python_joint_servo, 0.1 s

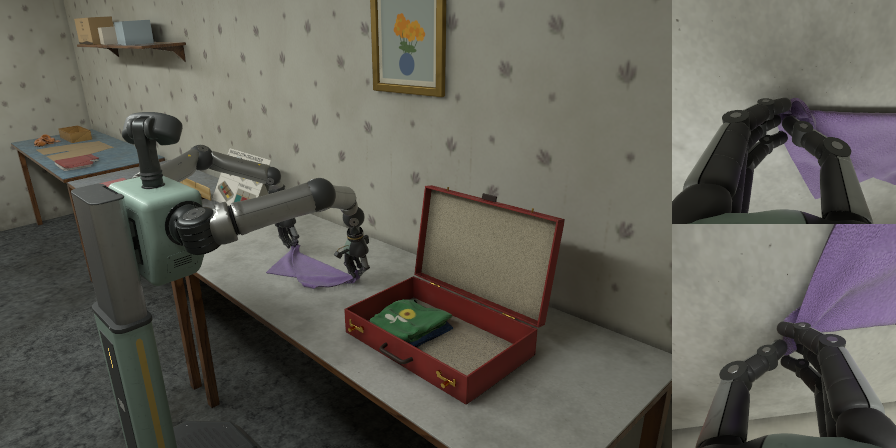R joints 102 27 -124 73 -56 16 49, 675 -211 48, 13 9 -99, -2 100 9, 1, tips 0 -5 143, 23 2 145, 0 13 149, -23 2 145. L joints 101 26 -122 73 -56 15 -130, 676 202 44, 14 -9 -99, -2 -100 9, 1, tips 0 7 143, 23 -1 145, 0 -11 148, -23 -1 144. Torso joints 687. Base. Camera -530 -1569 949, 59 72 -36, 76 -65 -6
right.servo_j([1.783, 0.463, -2.160, 1.272, -0.980, 0.277, 0.854])
right.gripper.move(0.001)
right.move_thumb(0.000, -0.005, 0.143)
right.move_index(0.023, 0.002, 0.145)
right.move_middle(0.000, 0.013, 0.149)
right.move_ring(-0.023, 0.002, 0.145)
left.servo_j([1.767, 0.455, -2.138, 1.273, -0.984, 0.254, -2.271])
left.gripper.move(0.001)
left.move_thumb(0.000, 0.007, 0.143)
left.move_index(0.023, -0.001, 0.145)
left.move_middle(0.000, -0.011, 0.148)
left.move_ring(-0.023, -0.001, 0.144)
torso.move(0.687)
base.move(0.000, 0.000, 0.000)

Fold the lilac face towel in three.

right.servo_j([1.777, 0.456, -2.161, 1.257, -0.976, 0.278, 0.849])
right.gripper.move(0.000)
right.move_thumb(0.000, 0.001, 0.140)
right.move_middle(0.000, 0.002, 0.144)
right.move_ring(-0.023, 0.001, 0.145)
left.servo_j([1.760, 0.447, -2.140, 1.257, -0.980, 0.256, -2.274])
left.gripper.move(0.000)
left.move_thumb(0.000, 0.002, 0.140)
left.move_middle(0.000, -0.001, 0.145)
left.move_ring(-0.023, -0.002, 0.144)
